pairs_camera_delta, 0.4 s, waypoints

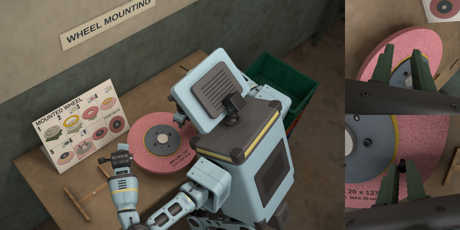R 45 47 1926, -5 59 80, 50 -68 53, 12. L -218 175 1758, -7 -1 100, 9 -100 0, 25. Base. Camera 1733, 6 -58 -81

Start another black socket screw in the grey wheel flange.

R: position x=-59 y=+72 z=-45 rotation rx=-1.1 ry=+10.2 rz=+14.6 grip=-12 | L: position x=+0 y=+0 z=+0 rotation rx=+0.1 ry=+0.0 rz=+0.0 | base forward=+0 left=+0 turn_left=+0.0
